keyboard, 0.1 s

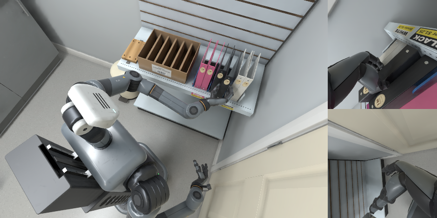R 211 1144 158, -9 17 98, 60 80 -8, 96, tips 17 -13 122, 29 106 123, 6 107 125, -18 107 121. L 310 846 505, 40 -12 91, -92 -6 40, 30, tips 17 -23 123, 26 -69 124, 6 -69 124, -14 -68 121. Base. Camera 1752, 0 91 41, 100 0 0

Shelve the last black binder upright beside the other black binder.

L> f2 x15
